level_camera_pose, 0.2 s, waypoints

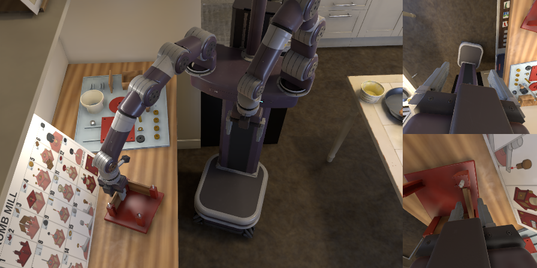R -321 1221 673, 0 100 -1, -95 0 32, 36. L 149 956 765, 0 100 0, -96 0 29, 94. Base. Camera 1292, 0 78 62, 100 0 0
R420805418500600499405500532036 L537739441500600500404500529094 B500500500

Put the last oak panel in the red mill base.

hold
